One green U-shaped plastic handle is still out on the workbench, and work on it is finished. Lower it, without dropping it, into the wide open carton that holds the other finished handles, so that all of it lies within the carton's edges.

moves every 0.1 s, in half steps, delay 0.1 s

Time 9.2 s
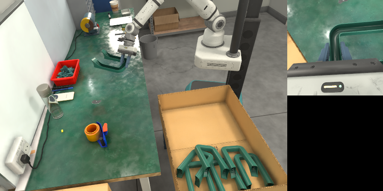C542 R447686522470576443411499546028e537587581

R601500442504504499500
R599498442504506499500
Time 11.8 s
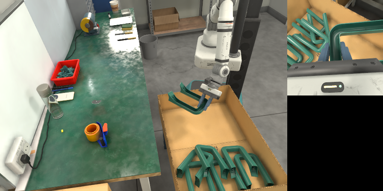C542 R554725458452574452429499570028e589598527

R505614497
R502614499
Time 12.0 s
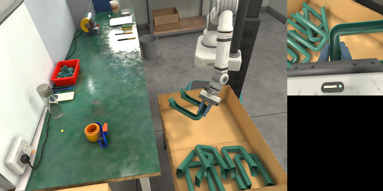C542 R554737458452574453429499571028e588607520

R502614501
R500612500
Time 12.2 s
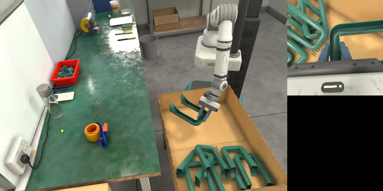C542 R554748457452574453429499571028e588616515

R500606500
R500592500
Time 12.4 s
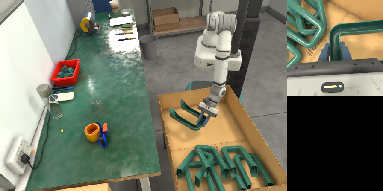C542 R554760457452574453429499571028e587627510

R500574500
R502554501
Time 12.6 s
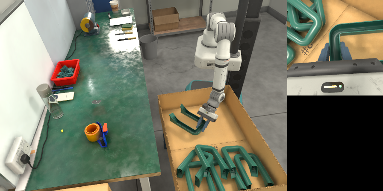C542 R554770457452574453429499571028e586636508

R502540501
R499522502
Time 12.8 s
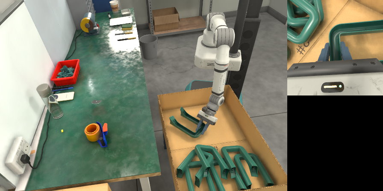C542 R554776457452574453429499571028e586642506

hold
hold
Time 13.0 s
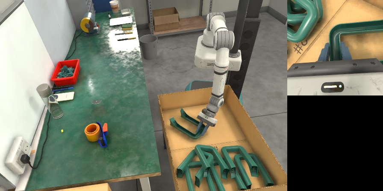C542 R554779457452574453429499571028e586645506

R500498500500500500500
hold
R500504500
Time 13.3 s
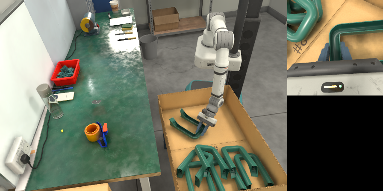C542 R554779458452574453429499571028e586645506

R500508500
R500512500
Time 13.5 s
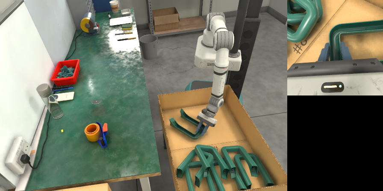C542 R554780458452574453429499571028e586645506

R500510500
R500510500
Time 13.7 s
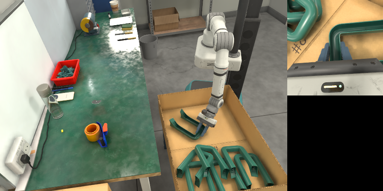C542 R554781457452574453429499571028e586646506

R500512500
R500512500
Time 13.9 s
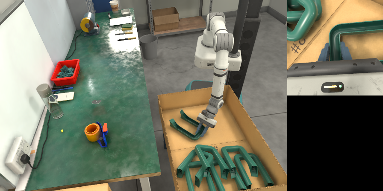C542 R554782457452574453429499571028e586647505

R499512502
R502510501
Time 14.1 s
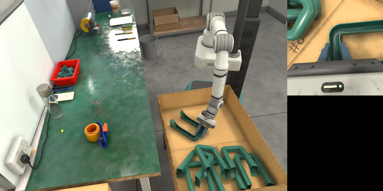C542 R554783458452574453429499571028e586649505

R500498500
hold
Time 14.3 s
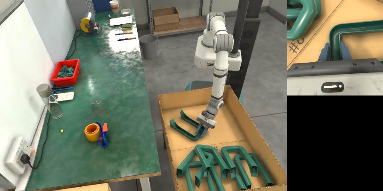C542 R554783457452574453429499571028e586649505

hold
hold
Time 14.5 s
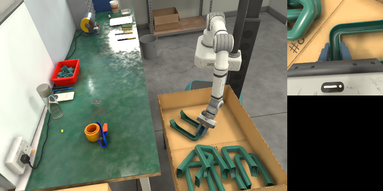C542 R554783458452574453429499571028e586648505

R500500500
hold
R500500500498500499518
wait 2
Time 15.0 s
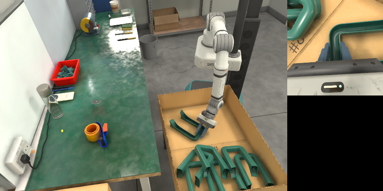C542 R554783458452574453429499571028e586649505

hold
hold
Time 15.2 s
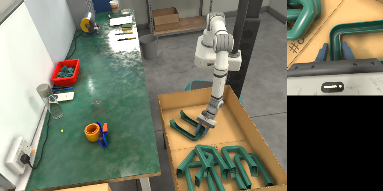C542 R554783458452574453429499571043e586649505

hold
R502494501500500500516
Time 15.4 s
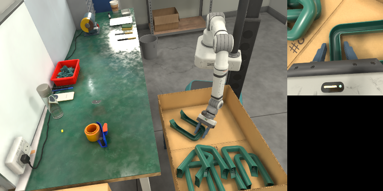C542 R554783458452574452429500571046e586649505

R503480503
R507458506
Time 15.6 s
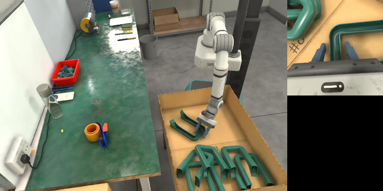C542 R554783458452574452429500571055e586648505

R511434511
R518414517
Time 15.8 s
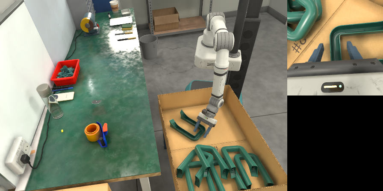C542 R555779458452574452429500571062e587645506

R523402523
R528398528500500500540
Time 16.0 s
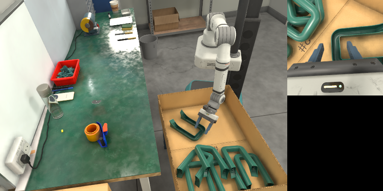C542 R557771460452573452429500571062e588636507

R531398531500500500540
R534402534500500500540
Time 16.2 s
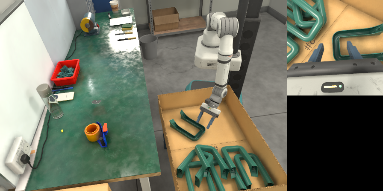C542 R559760462452573452429500571062e590626510

R533408532502500501539
R530422529
